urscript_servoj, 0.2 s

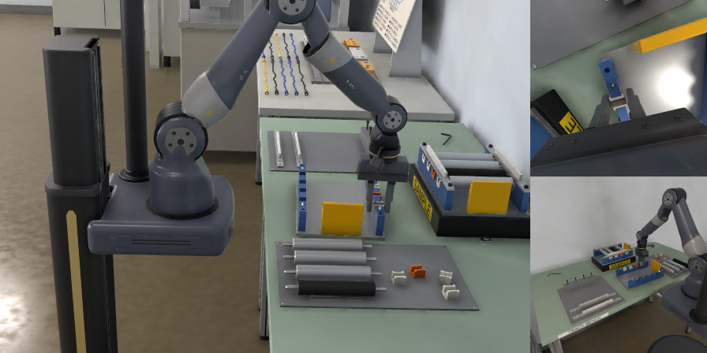R joints -3 41 90 0 48 97, 509 24 47, 0 0 -100, -100 8 0, 30. Torso joints 523. Base. Camera 181 -1448 756, 4 92 -40, 100 -3 4
servoj([-0.0516, 0.7228, 1.5787, 0.0024, 0.8382, 1.6992])
rq_move(185)
set_torso([0.523])
set_base([0.000, 0.000, 0.0000])

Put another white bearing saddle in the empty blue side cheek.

servoj([-0.0531, 0.7073, 1.5770, 0.0024, 0.8551, 1.7004])
rq_move(168)
set_base([0.000, 0.000, -0.0002])
